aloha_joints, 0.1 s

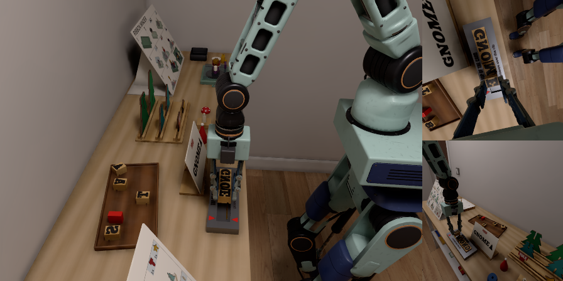R joints -24 34 -7 126 11 21 98, 395 111 877, 0 -1 -100, -100 0 0, 33. Torso joints 419. Base. Camera 406 771 1489, 4 -82 -57, -100 -6 3
[-0.412, 0.596, -0.129, 2.194, 0.187, 0.366, 1.702, 0.24, 0.419, 0.000, 0.000, 0.000]

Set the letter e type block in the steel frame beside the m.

[-0.398, 0.634, -0.115, 2.180, 0.197, 0.344, 1.691, 0.00, 0.419, 0.000, 0.000, 0.000]
